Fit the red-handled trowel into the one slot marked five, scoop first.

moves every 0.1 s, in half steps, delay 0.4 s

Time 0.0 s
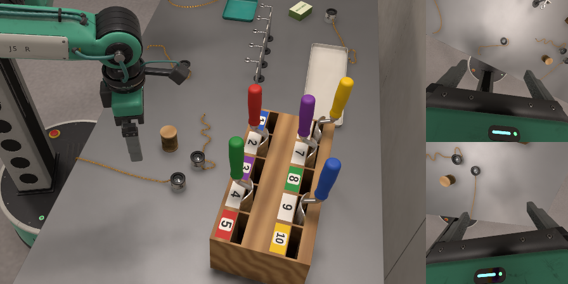C550 R462663392500600500510500401110e370591379 L477640533499600501511501401110e448598620

R497498503 L497498503
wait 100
R509496511499502498460
R524494521499504496460
R545490535499508493460
R562484546499512490475e558496502
R574480557498514489500e570484513
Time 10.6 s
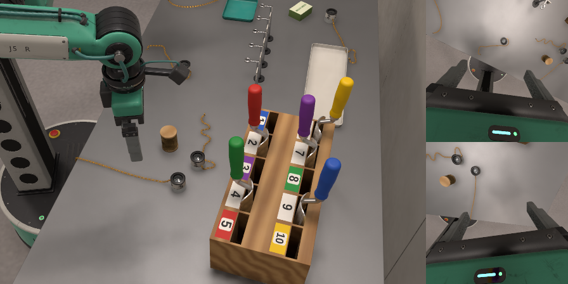C550 R462663392501600500510500401110e371591379 L477640533499600501511501401110e448598620

R581478565498518486500e576474523
R585476566497520484500e577464533
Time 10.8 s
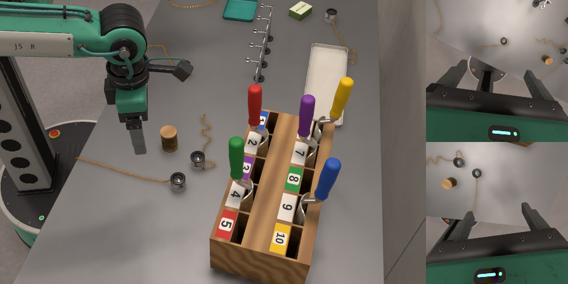C550 R467662396503600500507499400062e375591379 L477640533499600501511501401110e448598620

R587474565498520483500e578458543
R588478566498520483500e579456550
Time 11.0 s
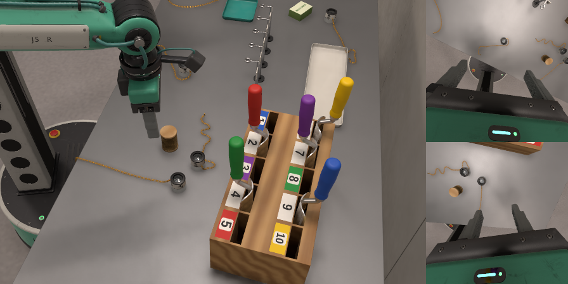C550 R474660400506600499503499400056e383589381 L477640533499600501511501401110e448598620

R587482565498520483500e577458557
R581490559498518483500e572470554
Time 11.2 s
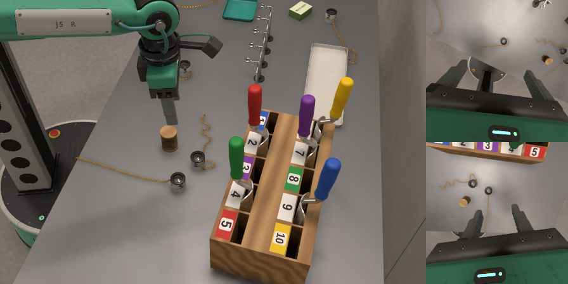C550 R483658407511599497496498400056e391585384 L477640533499600501511501401110e448598620

R571498550498516483500e564496534
R551506530498514486500e549508516
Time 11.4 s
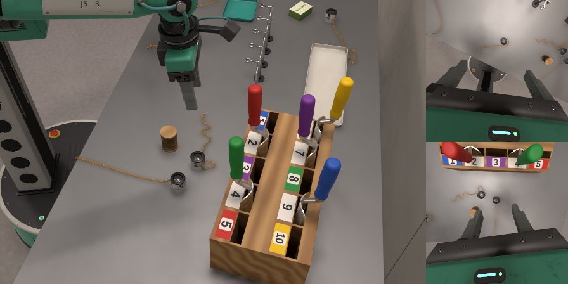C550 R496655416517598494486497401056e400580390 L477640533499600501511501401110e448598620

R528514513499510490500
R510508505
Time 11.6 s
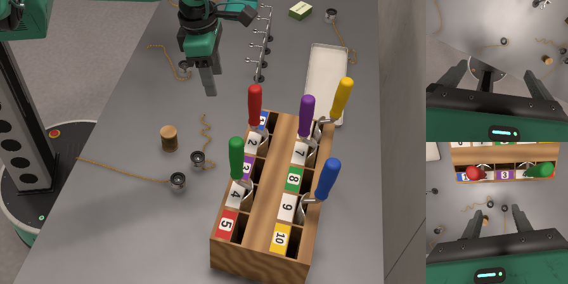C550 R503655422521597493480497402056e408576396 L477640533499600501511501401110e448598620

R500500503
hold
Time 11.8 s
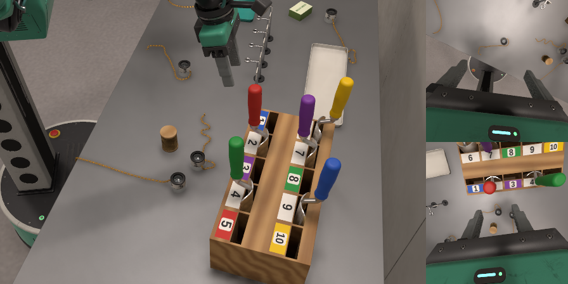C550 R511656427527596490473497404056e413577398 L477640533499600501511501401110e448598620

hold
hold
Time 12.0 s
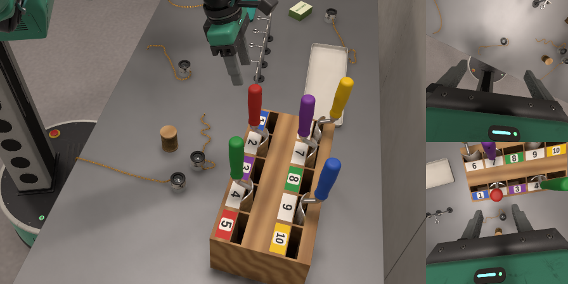C550 R513657427528595489471498404056e414577399 L477640532499600501511501401110e448598620

hold
R497496503
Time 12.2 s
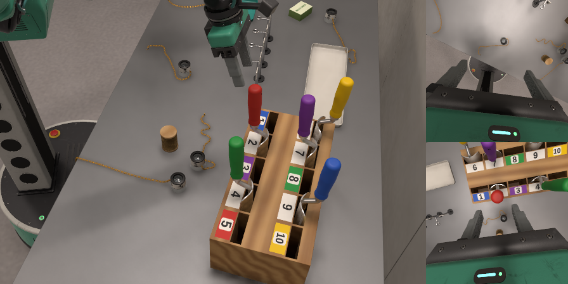C550 R513657427529595490471498404056e414577399 L477640533499600501511501401110e448598620

R494496502
hold
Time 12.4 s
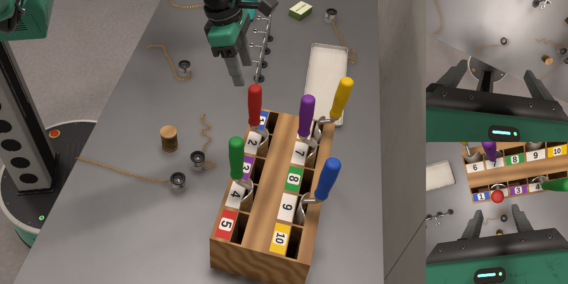C550 R513657427529595490471498404056e414577399 L477640533499600501511501401110e448598620

R497496503
hold
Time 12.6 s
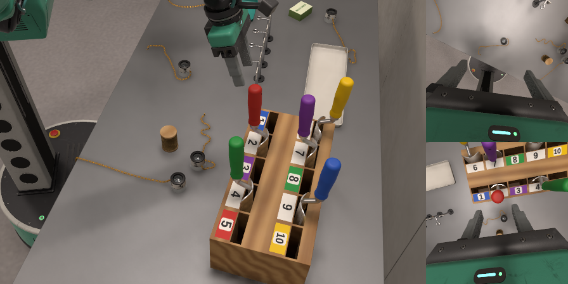C550 R513657427529595490471498404056e414577399 L477640533499600501511501401110e448598620

hold
hold
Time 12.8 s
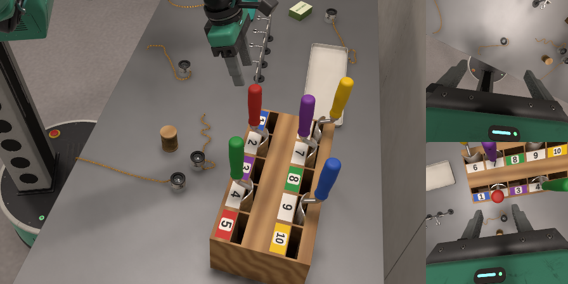C550 R513657427529595490471498404056e414577399 L477640533499600501511501401110e448598620

hold
hold
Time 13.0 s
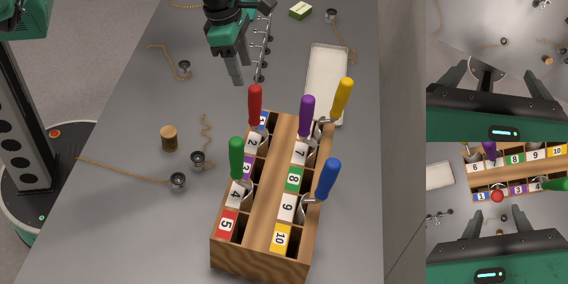C550 R513657428529595490471498404056e414577399 L477640533499600501511501401110e448598620

hold
hold
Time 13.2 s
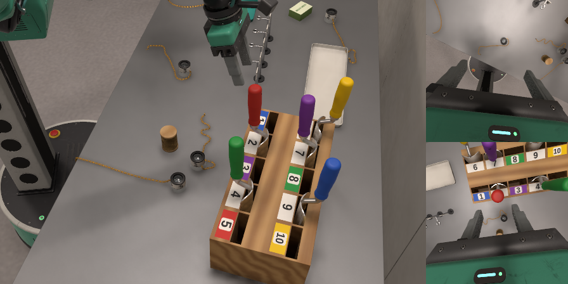C550 R513657428529595490471498404056e414577399 L477640533499600501511501401110e448598620

hold
hold
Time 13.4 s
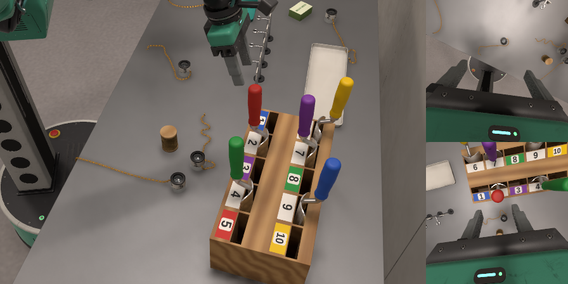C550 R513657428529595490471498404056e414577399 L477640533499600501511501401110e448598620

hold
hold
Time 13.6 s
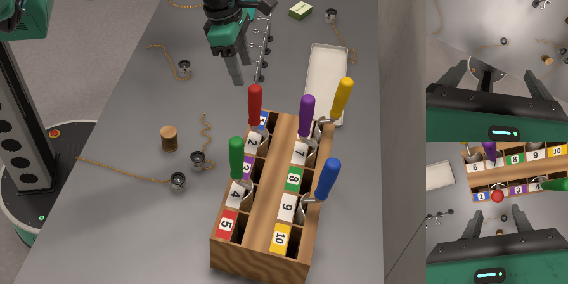C550 R513657428529595490471498404056e414577399 L477640533499600501511501401110e448598620

hold
hold
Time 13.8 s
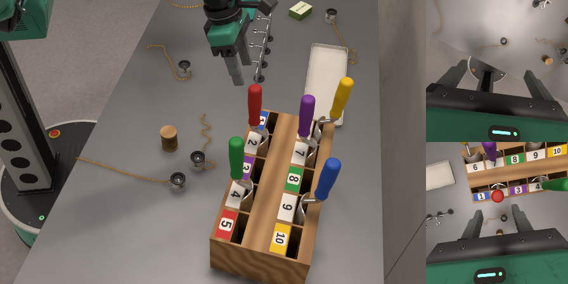C550 R513657428529595490471498404056e414577399 L477640533499600501511501401110e448598620

hold
hold
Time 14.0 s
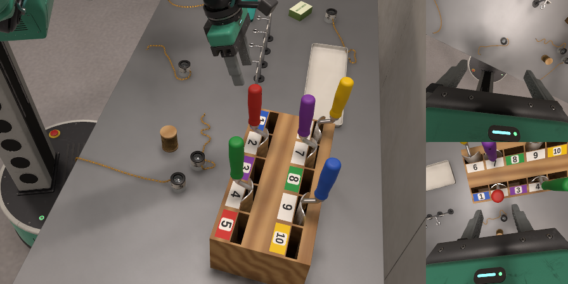C550 R513657428529595490471498404056e414577399 L477640533499600501511501401110e448598620

hold
hold
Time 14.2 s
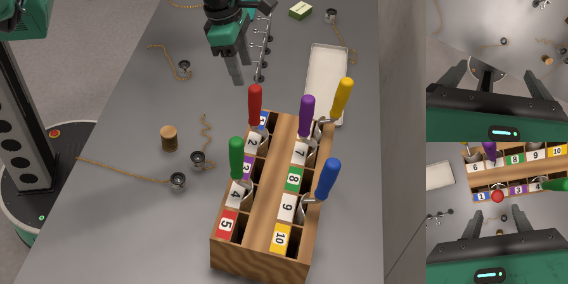C550 R513657428529595490471498404056e414577399 L477640533499600501511501401110e448598620

R503508497
R508522493
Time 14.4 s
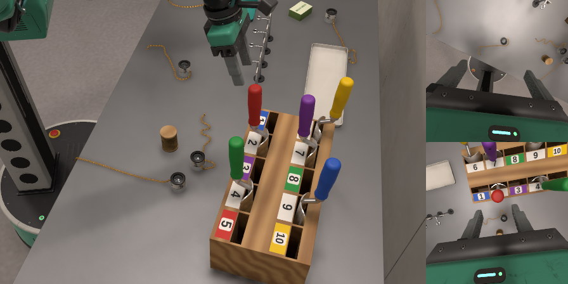C550 R513657428529595490471498404056e414577399 L477640533499600501511501401110e448598620

R513536491
R518546490
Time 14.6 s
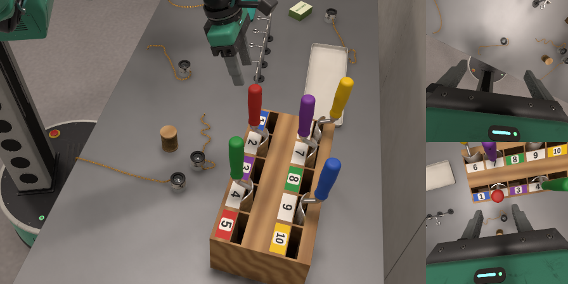C550 R513657428529595490471498404056e414577399 L477640533499600501511501401110e448598620

R517550493
R513550497
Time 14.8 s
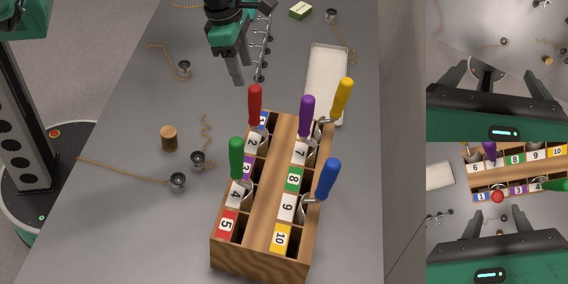C550 R514658427529595490471498404056e416578399 L477640533499600501511501401110e448598620

R511548498
R512546495
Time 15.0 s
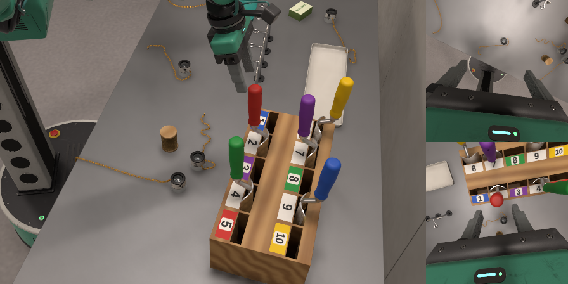C550 R516663426529595490471498404056e419580399 L477640533499600501511501401110e448598620

R510538496
R506528498
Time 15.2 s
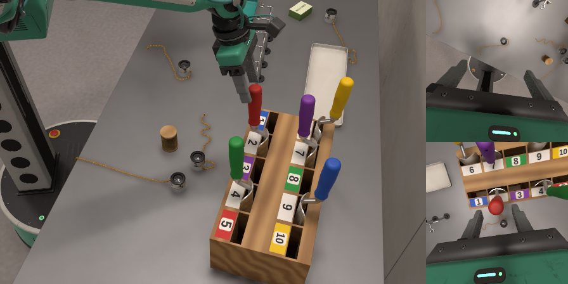C550 R518669425528595490471498404056e422582399 L477640533499600501511501401110e448598620

R501512502
hold
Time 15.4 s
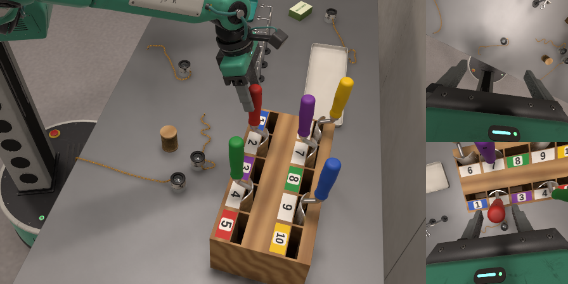C550 R520676424529595489471498404056e425584399 L477640533499600501511501401110e448598620

hold
hold
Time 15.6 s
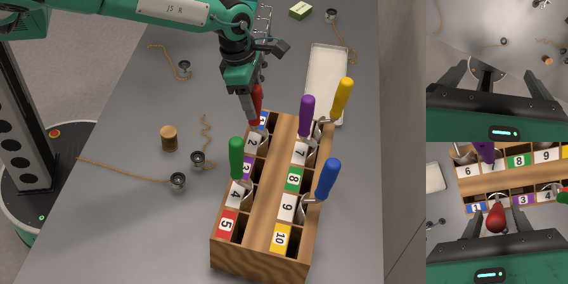C550 R521680424529595490471498404056e427586399 L477640533499600501511501401110e448598620

hold
R498498501
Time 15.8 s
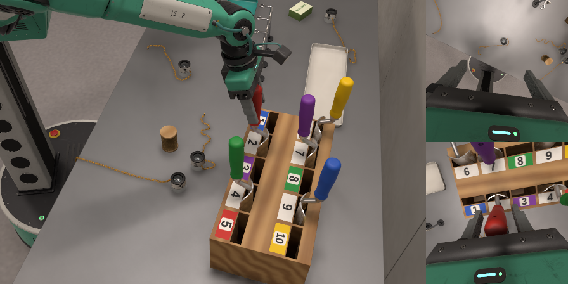C550 R521680424529595490471498404056e427586399 L477640533499600501511501401110e448598620

hold
R497498503500502500460
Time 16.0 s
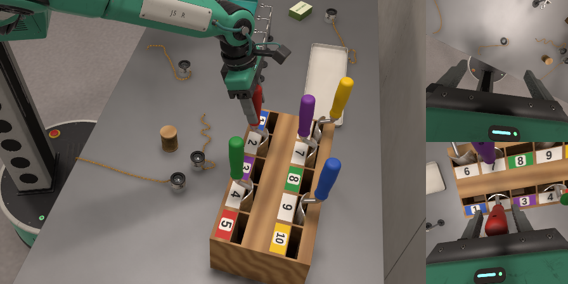C550 R521680424529595490471498404056e427586399 L477640533499600501511501401110e448598620

R496498501500502500460
R497498500500500500460
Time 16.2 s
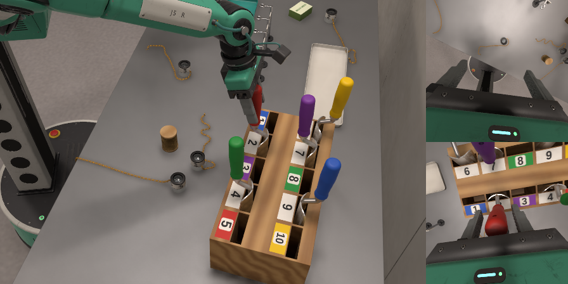C550 R521680424529595490471498404056e427586399 L477640533499600501511501401110e448598620

R498496501500498500467
hold
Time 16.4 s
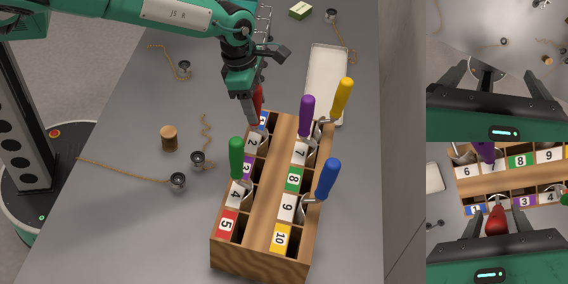C550 R521680424529595490471498404056e427586400 L477640533499600501511501401110e448598620

hold
hold
